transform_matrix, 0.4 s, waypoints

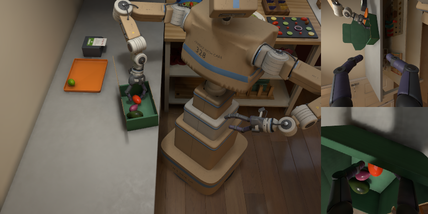R 403 -247 31, 27 10 -96, -92 33 -22, 47, tips 0 -32 146, 0 31 147. L 325 272 190, 29 -88 -37, -28 29 -91, 57, tips 0 37 146, 0 -36 147. Base. Camera 1120 588 1219, -48 -44 -76, -67 74 0
right matrix: -0.294 -0.917 0.271 0.403 -0.937 0.332 0.105 -0.247 -0.186 -0.223 -0.957 0.031; gripper: 0.047; thumb: 0.000 -0.032 0.146; index: 0.000 0.031 0.147
left matrix: -0.916 -0.279 0.288 0.325 -0.367 0.292 -0.883 0.272 0.162 -0.915 -0.370 0.190; gripper: 0.057; thumb: 0.000 0.037 0.146; index: 0.000 -0.036 0.147
base: 0.000 0.000 0.000

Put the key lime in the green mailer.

right matrix: -0.295 -0.917 0.270 0.390 -0.937 0.332 0.105 -0.253 -0.186 -0.222 -0.957 0.077; index: 0.000 0.032 0.147
left matrix: -0.916 -0.278 0.288 0.326 -0.366 0.292 -0.883 0.272 0.162 -0.915 -0.370 0.190
base: 0.000 0.000 0.001
